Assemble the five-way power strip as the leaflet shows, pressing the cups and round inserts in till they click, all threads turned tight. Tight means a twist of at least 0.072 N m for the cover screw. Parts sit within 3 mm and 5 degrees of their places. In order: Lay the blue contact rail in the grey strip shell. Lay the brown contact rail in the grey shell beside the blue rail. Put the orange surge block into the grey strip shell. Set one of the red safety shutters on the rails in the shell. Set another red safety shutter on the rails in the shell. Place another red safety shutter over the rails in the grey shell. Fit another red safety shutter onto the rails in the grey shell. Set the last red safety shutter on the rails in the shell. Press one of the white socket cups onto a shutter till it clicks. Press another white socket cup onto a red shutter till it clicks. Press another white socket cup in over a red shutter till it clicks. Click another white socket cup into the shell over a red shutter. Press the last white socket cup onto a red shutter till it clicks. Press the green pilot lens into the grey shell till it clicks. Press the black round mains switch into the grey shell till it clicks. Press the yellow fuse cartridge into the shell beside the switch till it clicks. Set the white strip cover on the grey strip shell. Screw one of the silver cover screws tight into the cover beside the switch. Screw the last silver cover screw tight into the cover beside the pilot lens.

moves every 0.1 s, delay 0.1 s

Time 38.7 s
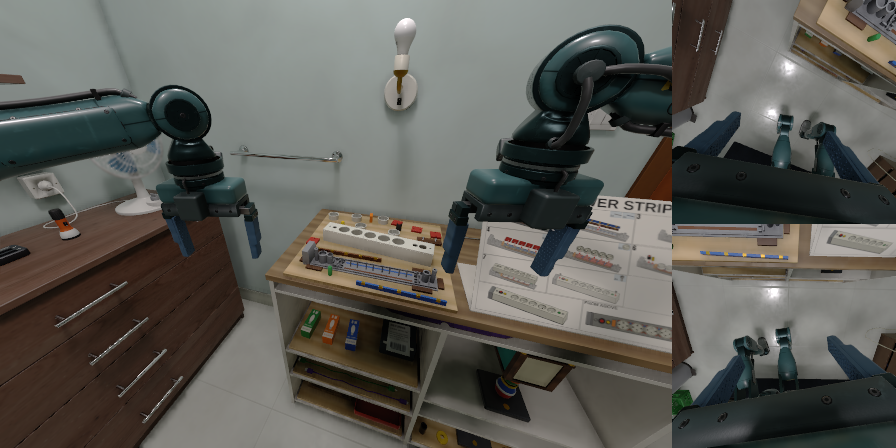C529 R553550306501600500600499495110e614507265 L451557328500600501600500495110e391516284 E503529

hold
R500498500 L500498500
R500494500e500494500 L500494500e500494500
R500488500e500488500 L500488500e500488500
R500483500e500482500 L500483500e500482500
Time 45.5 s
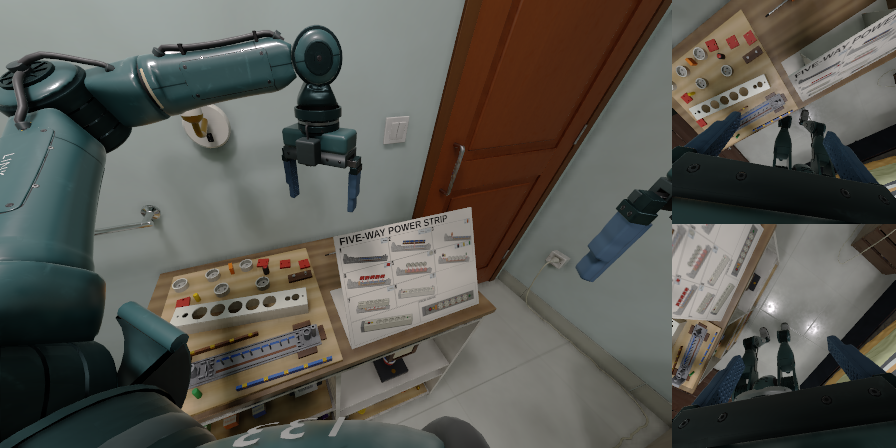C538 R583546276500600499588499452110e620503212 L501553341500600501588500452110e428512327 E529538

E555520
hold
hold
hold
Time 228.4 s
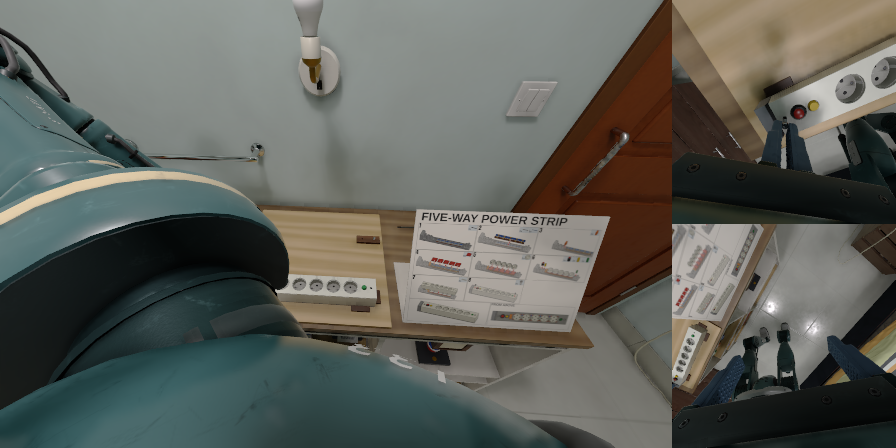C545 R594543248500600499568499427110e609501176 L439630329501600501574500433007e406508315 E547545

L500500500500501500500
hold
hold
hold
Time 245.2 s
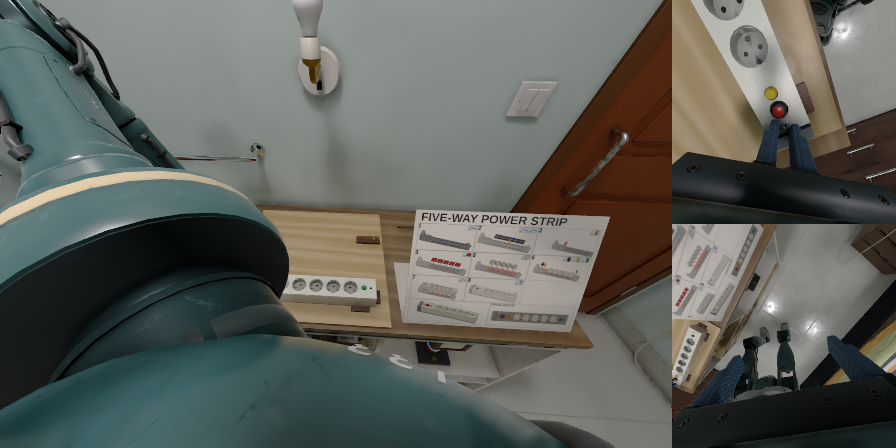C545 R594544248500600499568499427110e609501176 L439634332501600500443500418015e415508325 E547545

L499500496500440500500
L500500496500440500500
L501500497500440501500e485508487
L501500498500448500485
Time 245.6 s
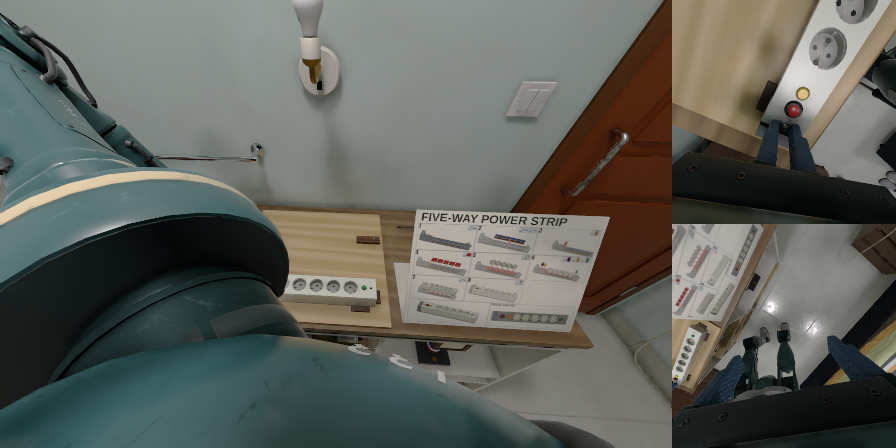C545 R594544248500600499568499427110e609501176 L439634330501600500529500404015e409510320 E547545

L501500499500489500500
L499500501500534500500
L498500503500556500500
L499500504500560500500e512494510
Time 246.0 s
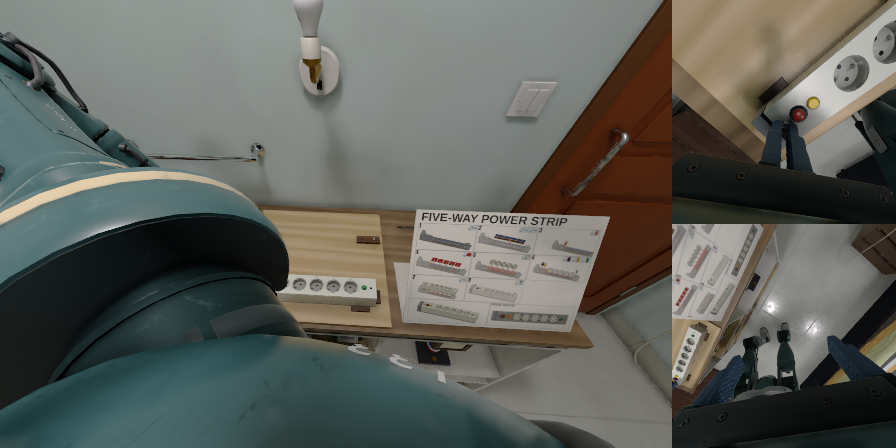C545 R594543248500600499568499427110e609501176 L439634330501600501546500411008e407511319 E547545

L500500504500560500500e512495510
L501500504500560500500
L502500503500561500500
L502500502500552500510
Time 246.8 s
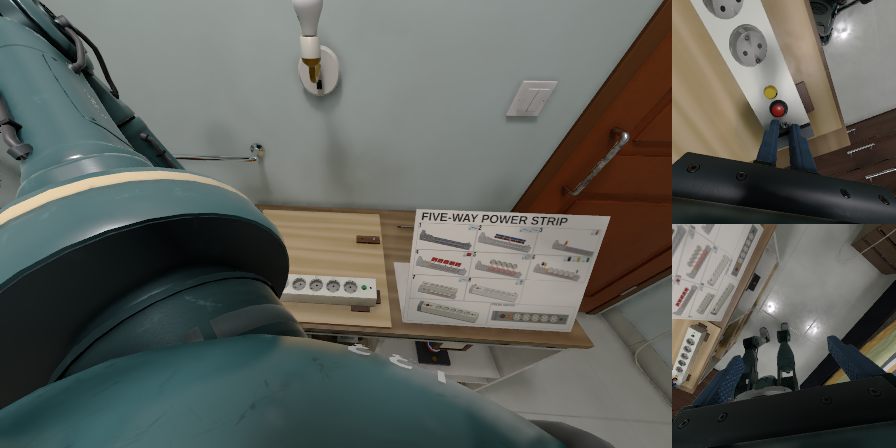C545 R594543248500600499568499427110e609501176 L439634332501600500443501418015e415508325 E547545

L499500497500440501500
L500500496500439500500e485508487
L500500496500439500500e487509488
L501500497500448500485e489507490
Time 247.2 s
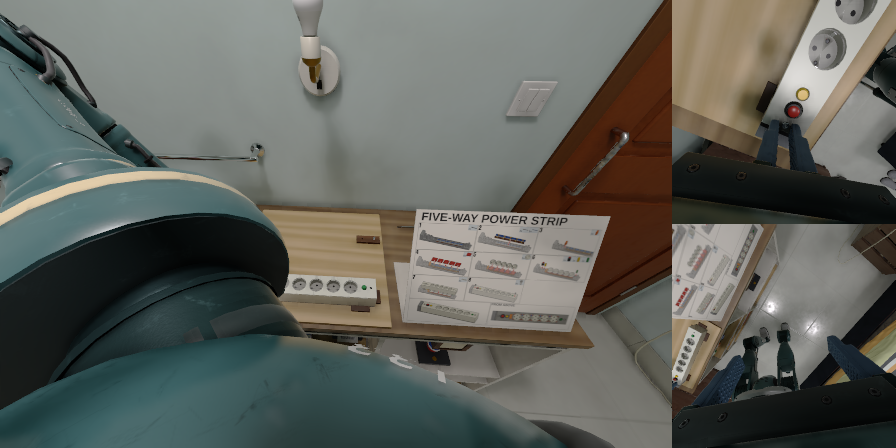C545 R594543248500600499568499427110e609501176 L439634330500600500528500404015e408511319 E547545

L501500499499490500500
L499500502500534500500
L499500504500556500500
L499500504500560500500
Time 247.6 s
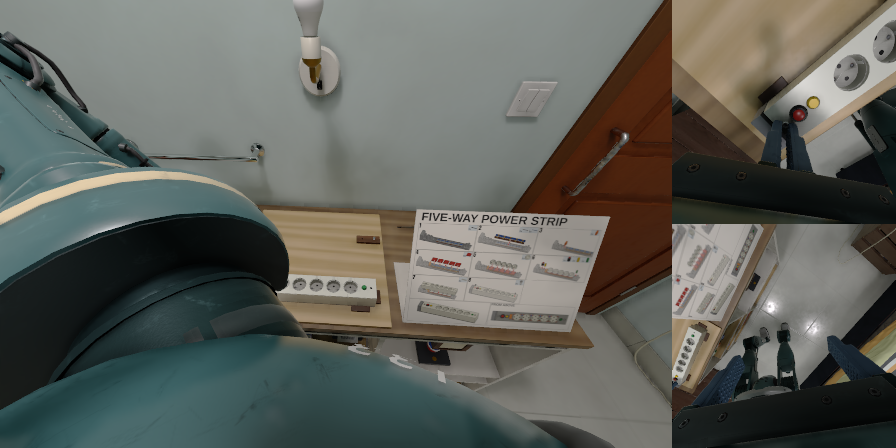C545 R594543248500600499568499427110e609501176 L439634330501600500546500411008e407511318 E547545

L500500504500560500500e511495510
L501500504500560500500
L502500503500561500500
L502500502500553500510
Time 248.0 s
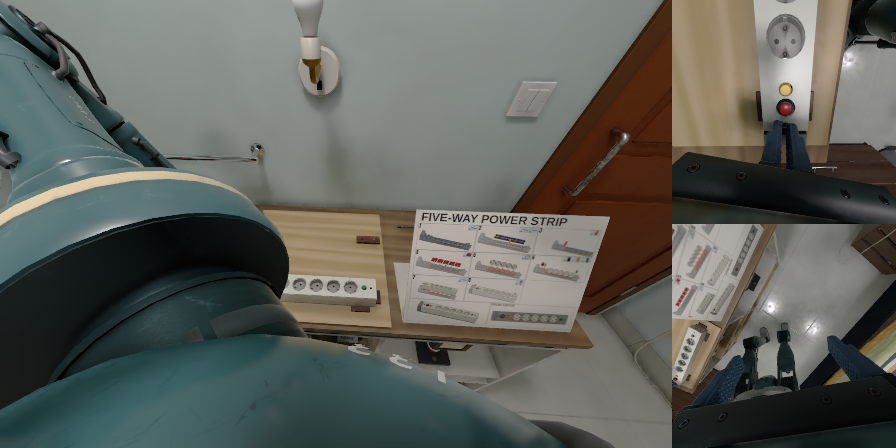C545 R594544248500600499568499427110e609501176 L439634331500600500460500408008e413509323 E547545

L501500500500511500507
L499500499500466500500
L498500498501444500500
L498500497500439500500
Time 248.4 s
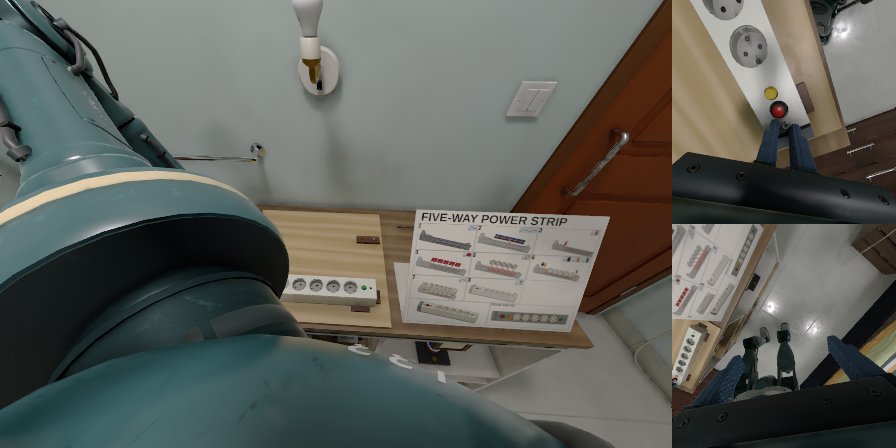C545 R594544248500600499568499427110e609501176 L439634332500600500443500418015e414508325 E547545

L500500496500440500500e485507487
L500500496500440500500e486508487
L501500497500440500500e487508488
L501500497500447500485
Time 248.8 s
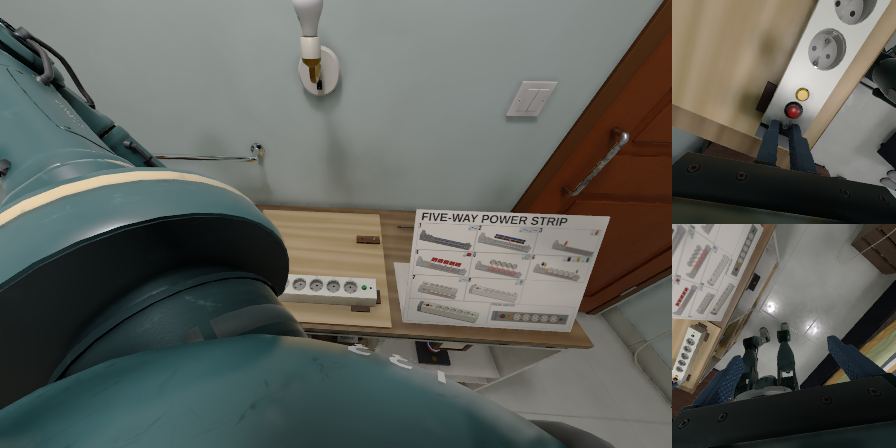C545 R594543248500600499568499427110e609501176 L439634330501600500528500404015e408511319 E547545

L500500499500489500500
L499500501500534500500
L499500504500556500500
L499500504500560500500e511494510
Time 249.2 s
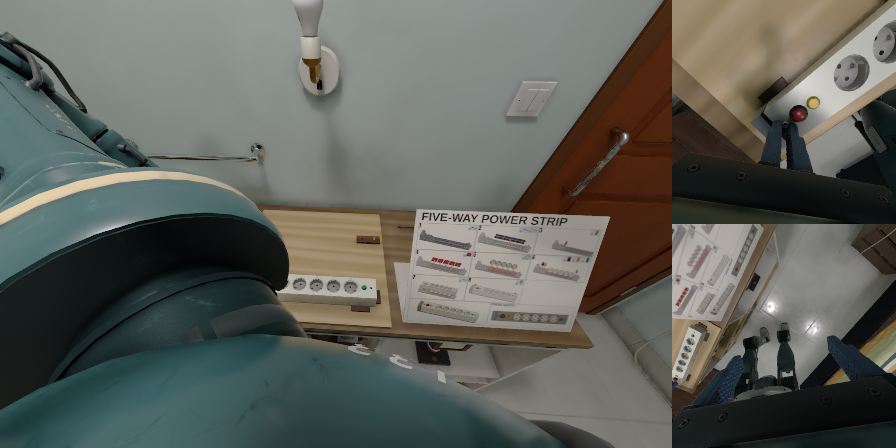C545 R594543248500600499568499427110e609501176 L439634330501600500546500411008e407511318 E547545

L500500504500561500500
L501500504500560500500
L502500503500560500500
L502500502500552500510
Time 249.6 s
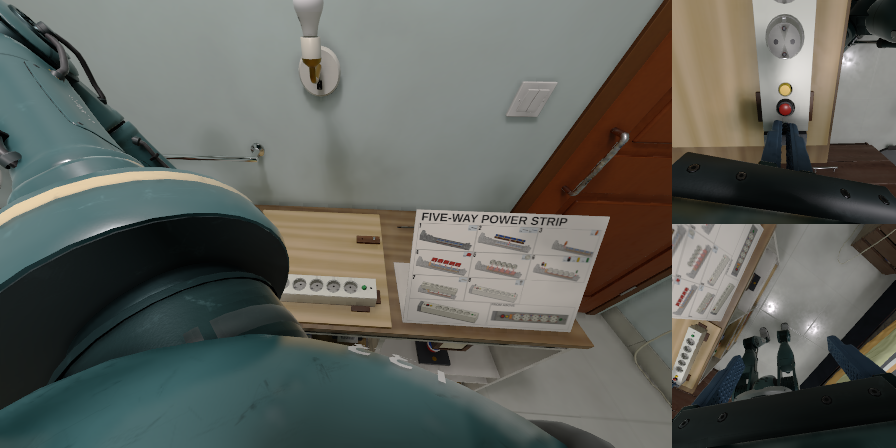C545 R594543248500600499568499427110e609501176 L439634331501600500460500408008e413509323 E547545

L501500500500511500507
L499500499500466500500
L498500497501444500500e482507486
L498500497500440500500
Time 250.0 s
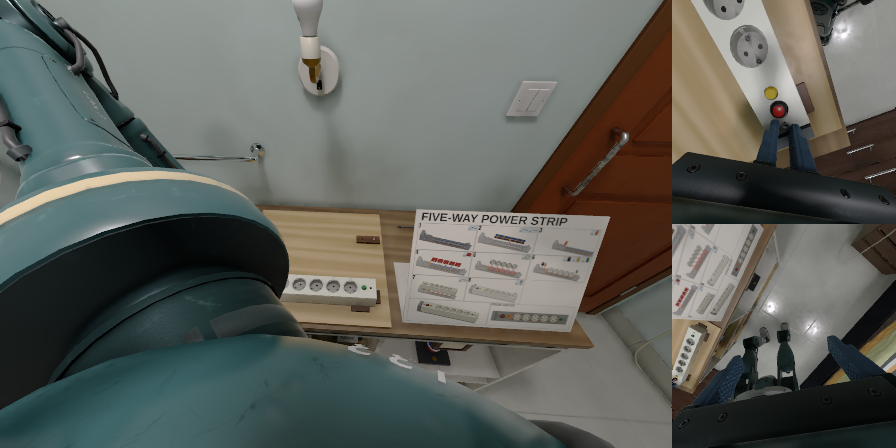C545 R594543248500600499568499427110e609501176 L439634332501600500443500418015e414508325 E547545

L500500497500440500500
L500500497500440501500
L501500496500439500500
L501500497500448500485e489507489
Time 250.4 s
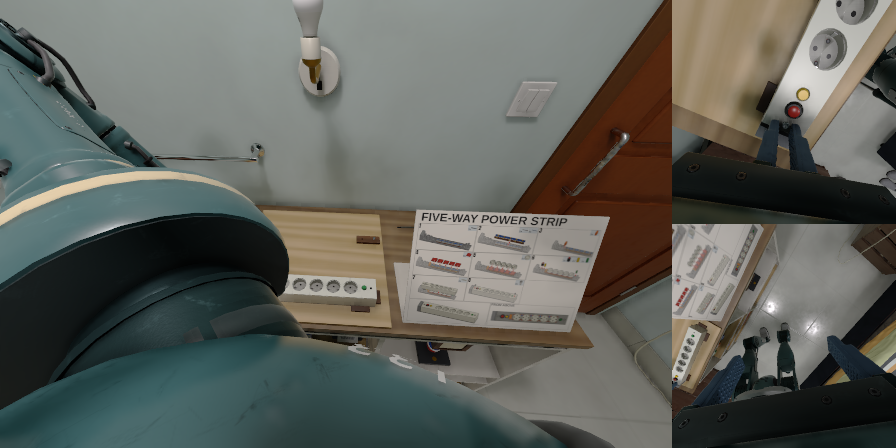C545 R594544248500600499568499427110e609501176 L439634330500600500529500404015e408511319 E547545

L500500499500489500500
L499500501500534500500
L498500503500556500500
L499500504500560500500e512494511
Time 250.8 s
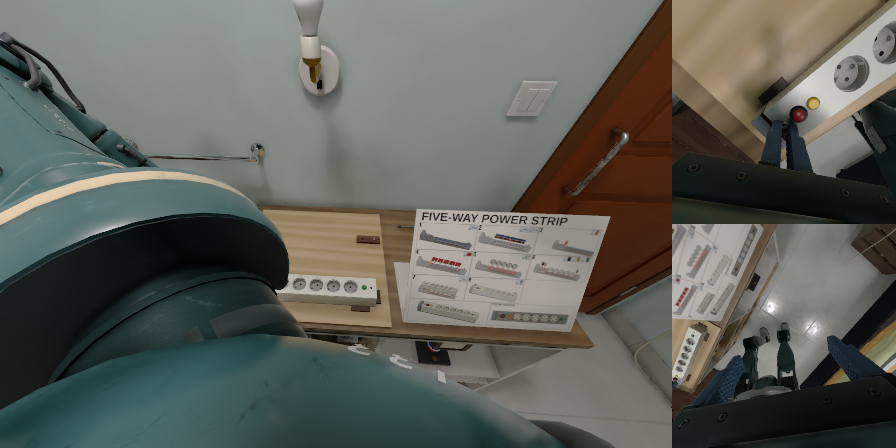C545 R594543248500600499568499427110e609501176 L439634330501600501546500411008e407511318 E547545

L500500504500560500500e511495510
L501500504500561500500
L501500503500560500500
L502500503500555500500
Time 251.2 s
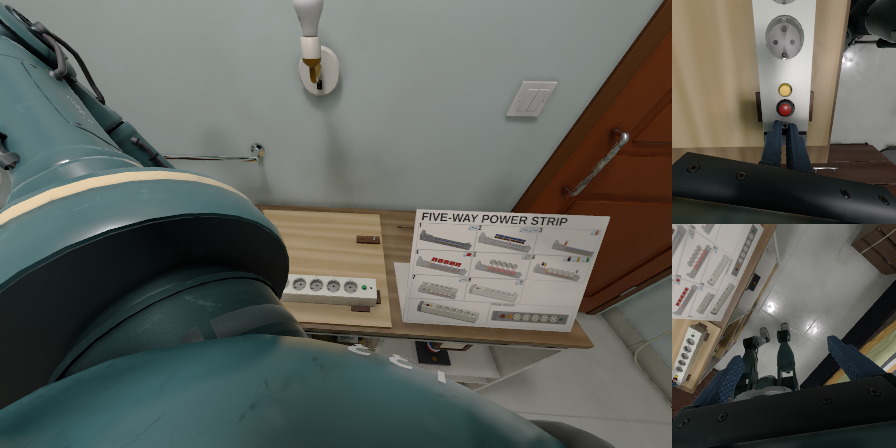C545 R594543248500600499568499427110e609501176 L439634331501600500459500409008e412509323 E547545

L502500502500535500500
L501500501501514500500
hold
L500500500
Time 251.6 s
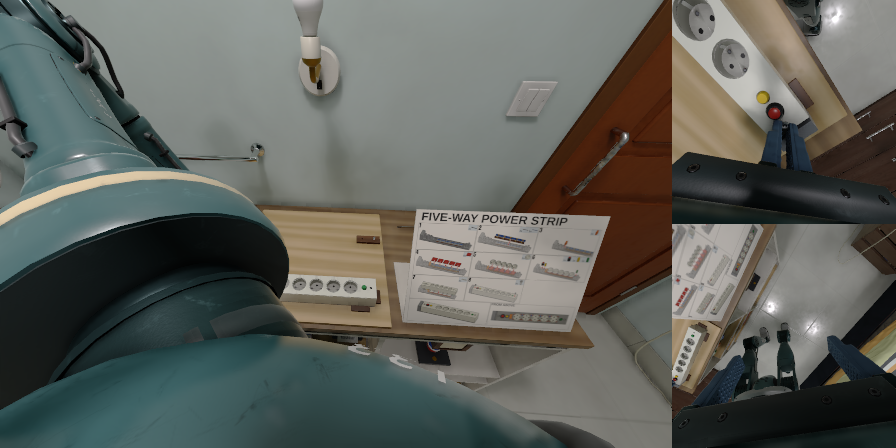C545 R594543248500600499568499427110e609501176 L440634332500600500418500442008e417507326 E547545

hold
L500500500500495500510
L499500499500475500507
L498500498500453500500
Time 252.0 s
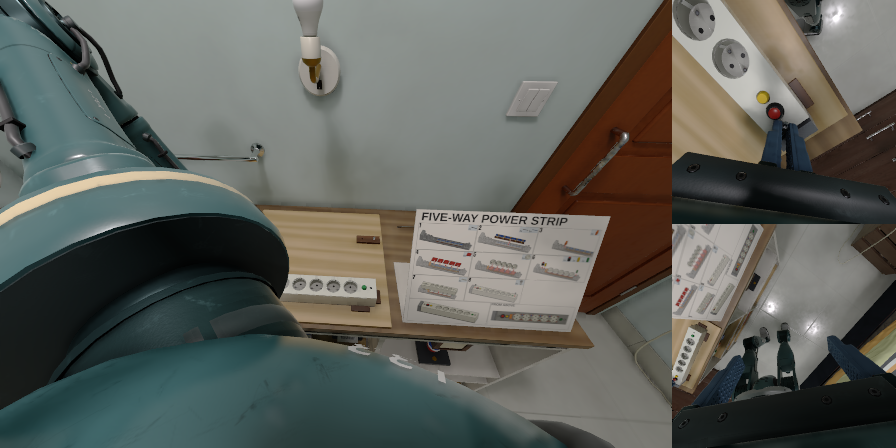C545 R594543248500600499568499427110e609501176 L440634332500600500420500440009e416507326 E547545

L498500497500442500500
L499500497500440500500
L500500497500440500500
L500500497500441500500e486507488
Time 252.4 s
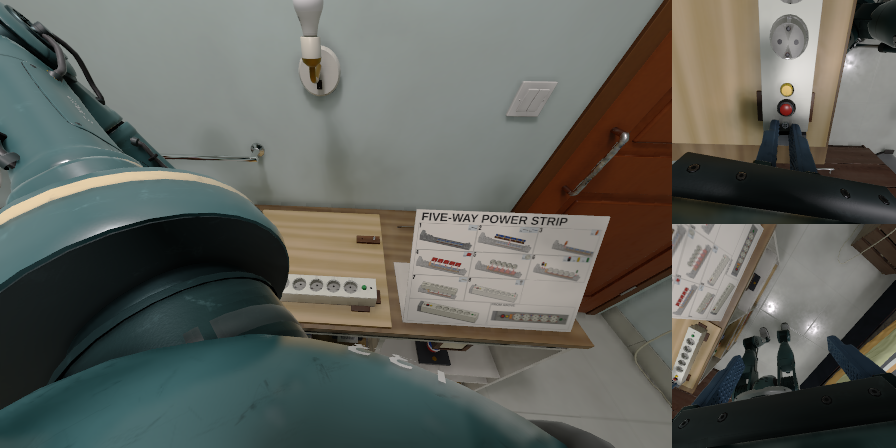C545 R594543248500600499568499427110e609501176 L439634331500600500485501401015e411509322 E547545

L501500497500440500500
L501500497499448500485
L500500499499489500500
L499500502500533500500
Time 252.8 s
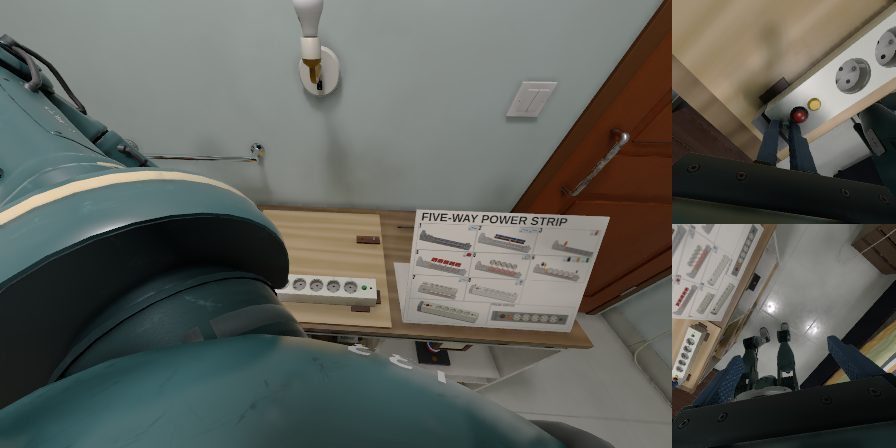C545 R594543248500600499568499427110e609501176 L439634330501600500564500423010e406513317 E547545

L499500503501555500500e509494508
L499500504501561500500
L500500504500561500500
L501500504500561500500e512494511
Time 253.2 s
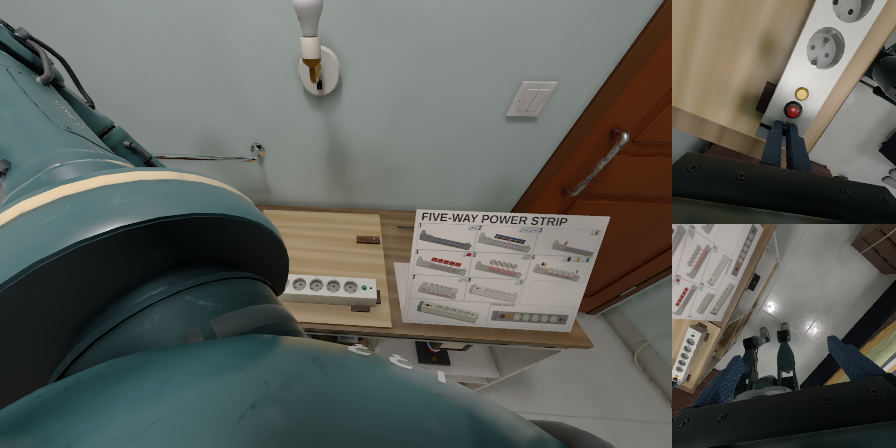C545 R594543248500600499568499427110e609501176 L439634330501600500504500400008e409510320 E547545

L502500503500560500500
L502500503500552500510
L500500501500510500507
L499500499500466500500
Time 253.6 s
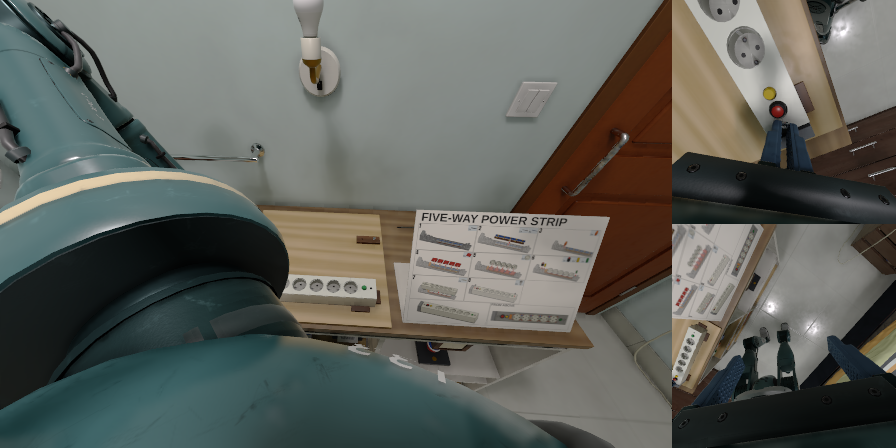C545 R594544248500600499568499427110e609501176 L440634332500600500427500432013e415508325 E547545

L498500497501444500500
L498500496500440500500
L500500496500440500500e485507487
L500500497500440500500e486508487
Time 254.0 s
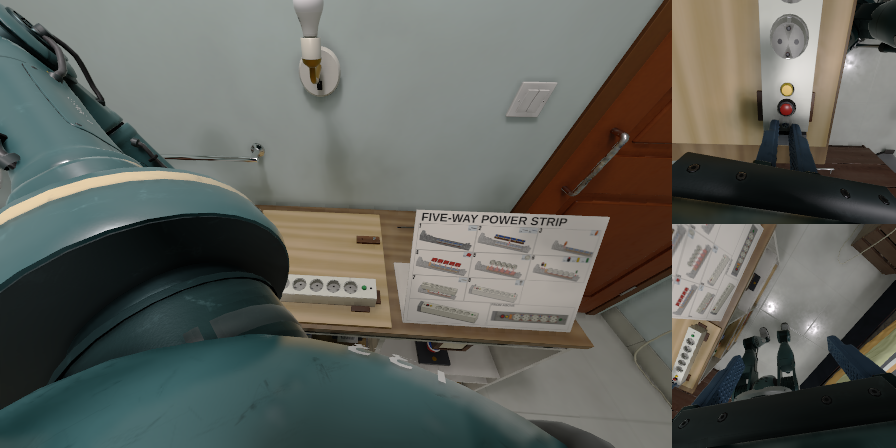C545 R594544248500600499568499427110e609501176 L439634331501600500485500401015e411510322 E547545

L501500497500440500500
L501500497499448500485
L501500499500489500500
L499500501500534500500
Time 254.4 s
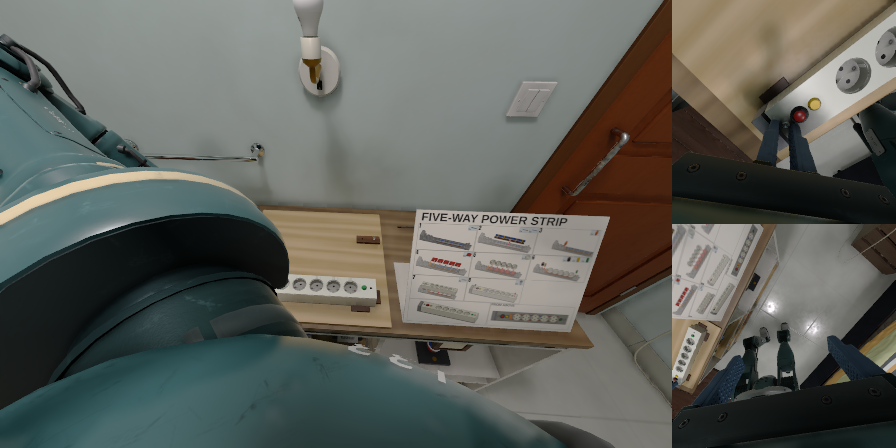C545 R594543248500600499568499427110e609501176 L439634330501600500564500423010e406513317 E547545

L499500503500557500500e510494509
L499500504500560500500
L500500504500560500500
L501500504500560500500
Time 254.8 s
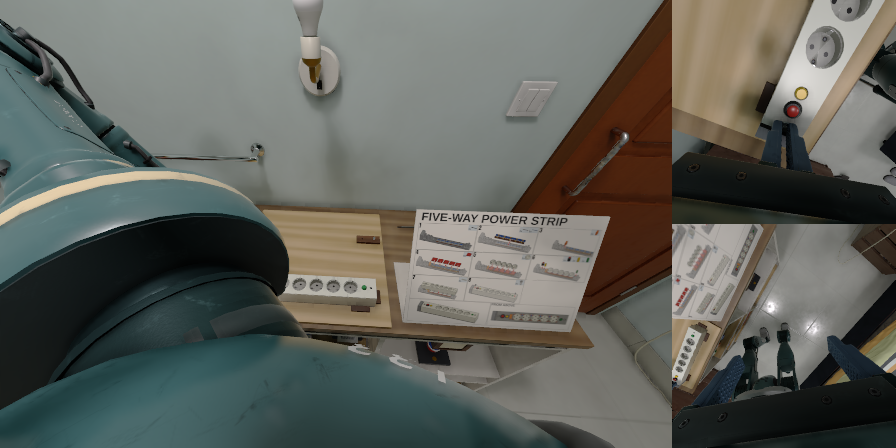C545 R594543248500600499568499427110e609501176 L439634330501600500503500400008e409510320 E547545

L502500503501560500500e512495510
L502500502501552500510
L501500501500511500507
L499500499500466500500
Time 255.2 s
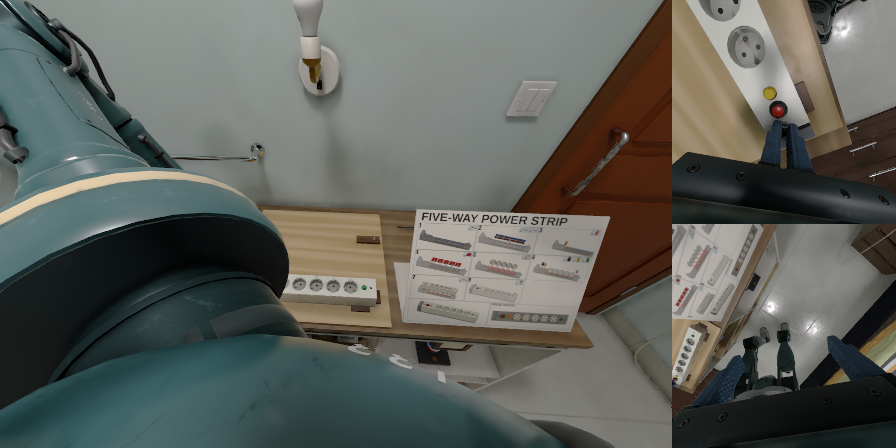C545 R594543248500600499568499427110e609501176 L440634332500600500428500431013e415508325 E547545

L498500498500443500500
L498500497500440500500e483507486
L499500496500440500500
L501500496500440500500
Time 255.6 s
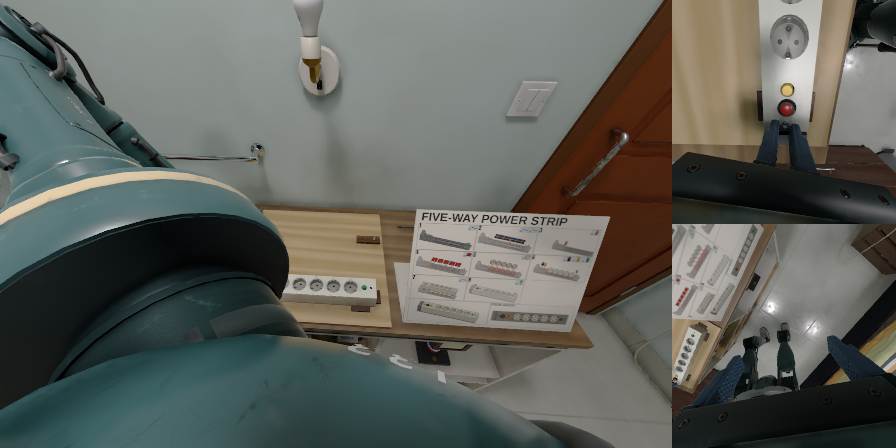C545 R594543248500600499568499427110e609501176 L439634331500600500485500401015e410510321 E547545

L501500496500439500500
L501500497500448500485
L500500500500489500500
L499500502500534500500
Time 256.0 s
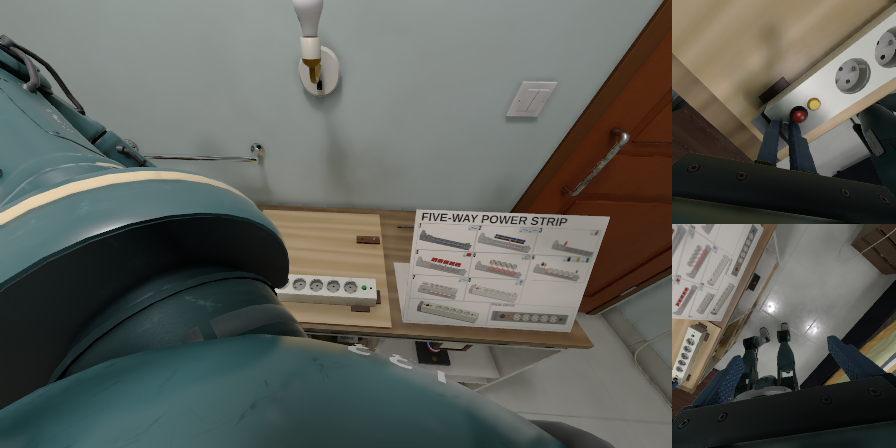C545 R594544248500600499568499427110e609501176 L439634329501600501564500423009e405513317 E547545

L499500503500556500500e509494508
L500500504500561500500
L500500504500561500500
L501500503500560500500
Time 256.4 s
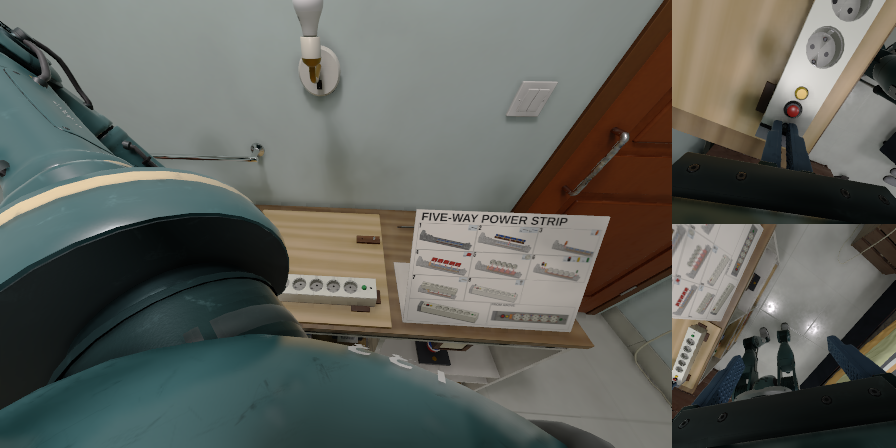C545 R594543248500600499568499427110e609501176 L439634331501600500503500400008e409510320 E547545

L502500503500560500500e513495511
L502500502500552500510
L501500500500510500507
L499500499500466500500
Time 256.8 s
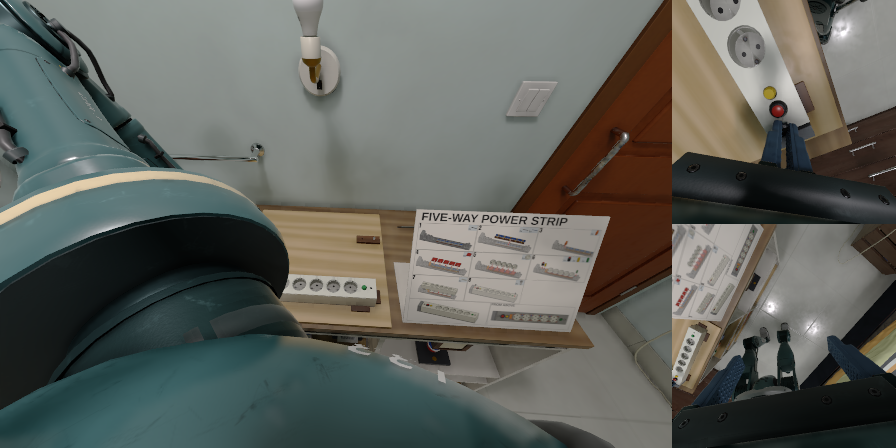C545 R594543248500600499568499427110e609501176 L439634332500600500428500431011e415508325 E547545

L498500498500444500500
L498500497500440500500
L500500496500440500500
L500500496500440501500e485508487
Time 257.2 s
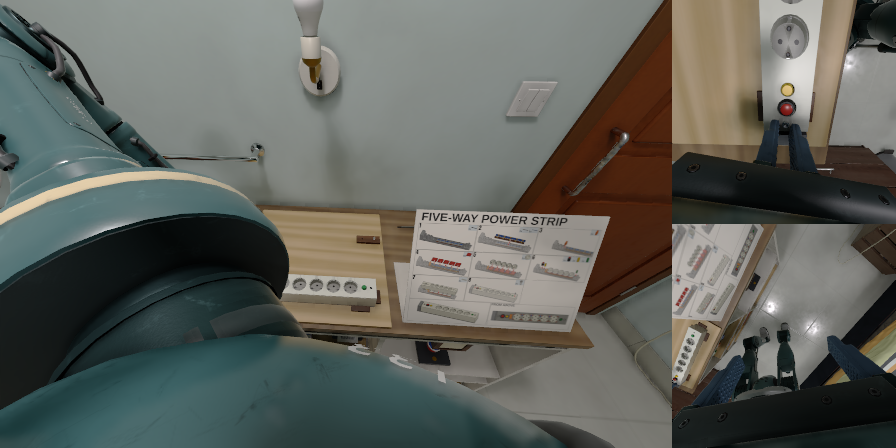C545 R594543248500600499568499427110e609501176 L439634331501600500485500401015e410510321 E547545

L501500497500440500500
L502500497500448500485
L500500499500489500500
L499500502500533500500
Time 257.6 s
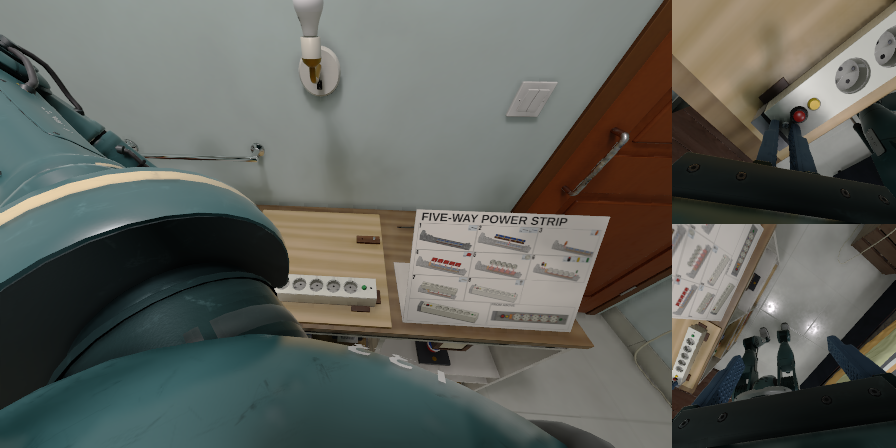C545 R594543248500600499568499427110e609501176 L439634330501600501564500423010e405513317 E547545

L499500503500556500500e510494509
L499500504500560500500
L500500504500560500500
L501500504500561500500
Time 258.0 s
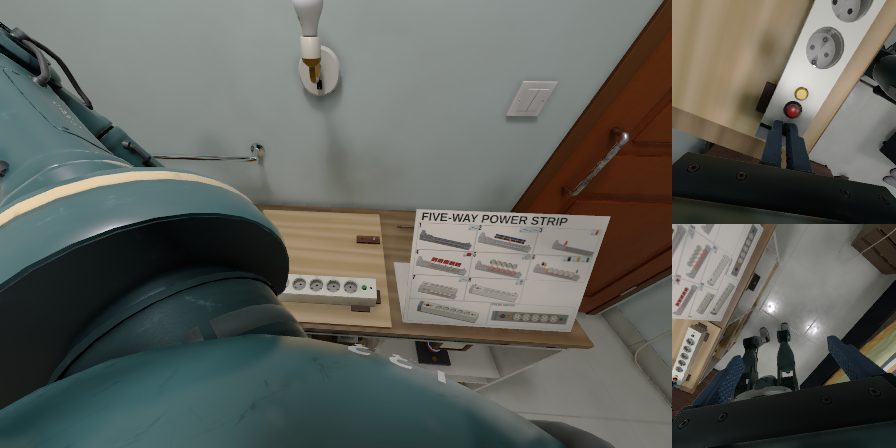C545 R594543248500600499568499427110e609501176 L439634330501600500504500400007e409510320 E547545

L502500503500560500500e512495510
L502500502500552500510
L501500501500510500507
L498500499500467500500
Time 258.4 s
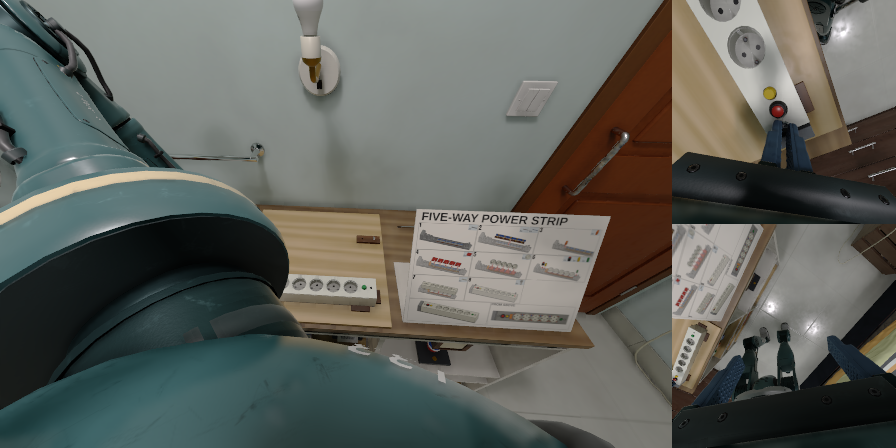C545 R594543248500600499568499427110e609501176 L440633332500600500428500431012e414508324 E547545

L498500498501444500500
L498500496500440500500
L500500496500440500500
L500500497500440501500
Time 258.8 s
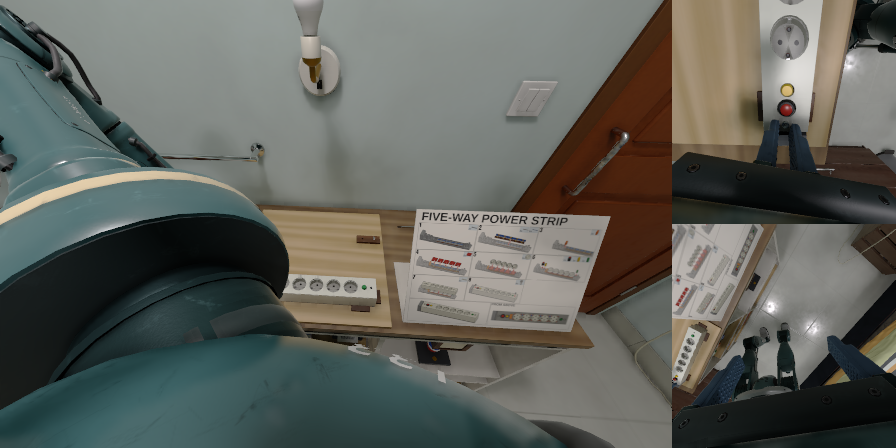C545 R594543248500600499568499427110e609501176 L439633331501600500485500401014e410510321 E547545

L501500497500440500500e487508489
L501500497500448500485
L501500499500489500500
L499500501499534500500
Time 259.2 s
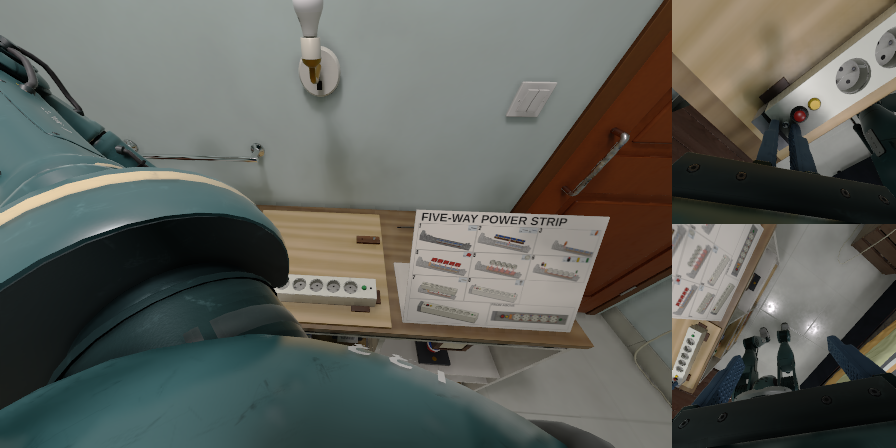C545 R594544248500600499568499427110e609501176 L439634330500600501564500423014e405513317 E547545

L499500503500556500500e510494509
L499500504500560500500
L500500504500561500500
L501500503500560500500
